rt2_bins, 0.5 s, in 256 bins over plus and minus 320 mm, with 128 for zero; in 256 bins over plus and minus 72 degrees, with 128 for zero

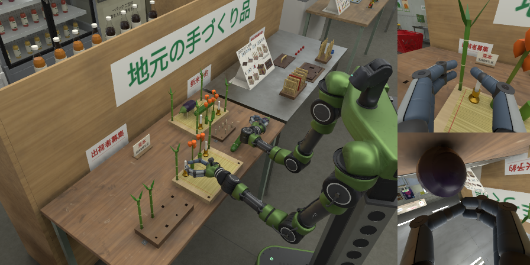R 332 -707 83, 1 -100 -9, 99 0 12, 0, tips 0 -7 129, 12 7 131, -12 4 130. L 669 -144 152, 99 -11 -6, -11 -99 2, 24, tips 0 21 146, 12 -20 146, -12 -20 147. Base. Camera 466 1050 1372, 10 -76 -64, -99 -16 3

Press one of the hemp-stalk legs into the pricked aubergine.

0 128 128 128 128 128 128 255 128 128 128 128 129 128 128 128 128 128 128 128 128 128 128 205 128 128 128 128 128 128 128 128 128 128 128 128
